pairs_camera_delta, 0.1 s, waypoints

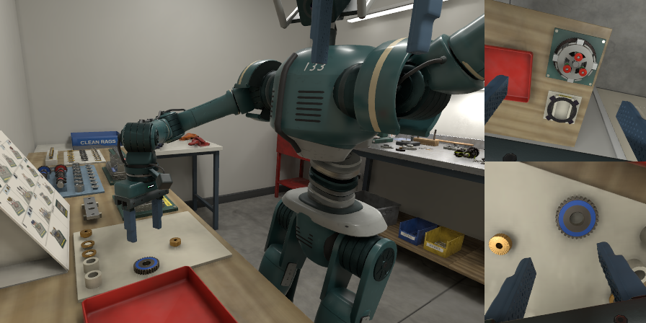R -219 153 641, -3 97 23, -47 19 -86, 63. L 128 -122 305, -3 97 22, 51 21 -83, 110. Base. Camera 379, 3 -97 -23

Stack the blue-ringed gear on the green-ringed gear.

R: position x=+8 y=+30 z=-18 rotation rx=-0.3 ry=-0.1 rz=+0.1 | L: position x=+0 y=+0 z=+0 | base forward=+0 left=+0 turn_left=+0.0
